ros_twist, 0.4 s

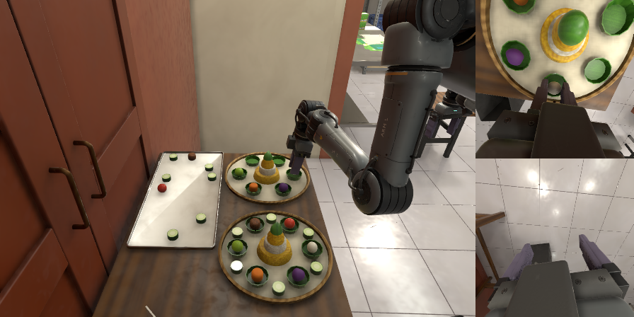R 418 -348 851, 0 0 -100, 0 -100 0, 94. L 328 318 850, 4 14 -99, 97 -25 0, 28. Base. Camera -469 709 1462, 81 -20 -55, -24 -97 0

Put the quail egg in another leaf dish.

right_twist: {linear: {x: 0.000, y: 0.000, z: 0.000}, angular: {x: 0.00, y: 0.00, z: 0.00}}
right_gripper: {position: 0.094}
left_twist: {linear: {x: -0.001, y: -0.001, z: -0.016}, angular: {x: 0.00, y: 0.00, z: 0.00}}
left_gripper: {position: 0.043}
cmd_vel: {linear: {x: 0.000, y: 0.000}, angular: {z: 0.000}}
